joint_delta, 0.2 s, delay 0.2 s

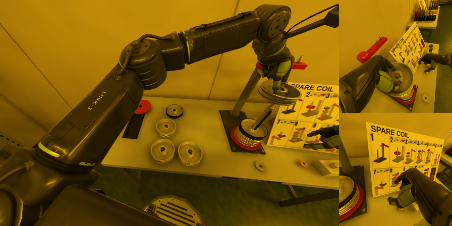R joints 64 92 -66 115 64 -46 69, 477 -423 134, 27 31 -91, 88 -47 10, 29, tips 15 16 124, 15 77 126, 6 43 74, -10 41 66, -22 40 59. L joints 109 -8 -85 54 103 -58 39, 515 -232 303, -23 -37 -90, -84 55 -1, 17, tips 15 -26 124, 14 -71 125, 7 -45 63, -10 -42 56, -22 -42 51. Torso joints 284. Base. Head 17 45. Camera 99 20 514, 67 21 -71, 30 -95 0

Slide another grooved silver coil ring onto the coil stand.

R500499501500499499501499t500500500i500500500m500500499r500500500l500500500 L474499479543463539549485t502480494i503520495m500501501r500500500l500500500 B500500500
